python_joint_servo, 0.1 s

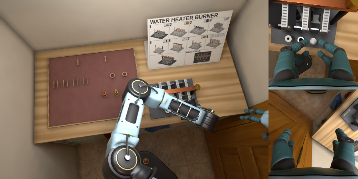R joints 77 18 -71 72 -107 100 141, 547 -78 241, 0 0 -100, 0 100 0, 112, tips 19 -66 131, 19 66 131, -19 66 131, -19 -66 131. L joints 61 35 -89 103 44 -94 -142, 453 169 85, 22 33 -92, 83 -56 0, 24, tips 19 20 131, 19 -20 131, -19 -20 131, -19 20 131. Torso joints 822. Base. Camera 121 231 1077, 22 20 -95, 67 -74 0
right.servo_j([1.341, 0.306, -1.241, 1.251, -1.864, 1.742, 2.454])
right.gripper.move(0.112)
right.move_thumb(0.019, -0.066, 0.131)
right.move_index(0.019, 0.066, 0.131)
right.move_middle(-0.019, 0.066, 0.131)
right.move_ring(-0.019, -0.066, 0.131)
left.servo_j([1.056, 0.603, -1.557, 1.795, 0.771, -1.649, -2.484])
left.gripper.move(0.024)
left.move_thumb(0.019, 0.020, 0.131)
left.move_index(0.019, -0.020, 0.131)
left.move_middle(-0.019, -0.020, 0.131)
left.move_ring(-0.019, 0.020, 0.131)
torso.move(0.822)
base.move(0.000, 0.000, 0.000)

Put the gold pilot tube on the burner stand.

right.servo_j([1.341, 0.307, -1.241, 1.253, -1.864, 1.743, 2.456])
left.servo_j([1.089, 0.663, -1.518, 1.886, 0.821, -1.715, -2.467])
left.gripper.move(0.026)
left.move_thumb(0.019, 0.021, 0.132)
left.move_index(0.019, -0.021, 0.131)
left.move_middle(-0.019, -0.021, 0.131)
left.move_ring(-0.019, 0.021, 0.131)
